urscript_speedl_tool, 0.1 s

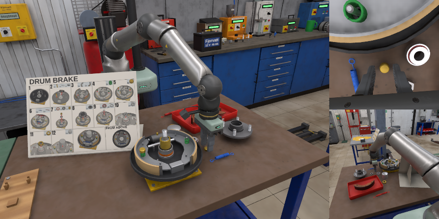R 127 465 630, -1 100 0, -37 0 93, 31. Camera 487, -3 44 90, 100 6 0

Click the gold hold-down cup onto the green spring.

speedl(in_tool([-0.001, -0.001, 0.017, 0.00, 0.00, 0.00]), a=5)
rq_move(182)
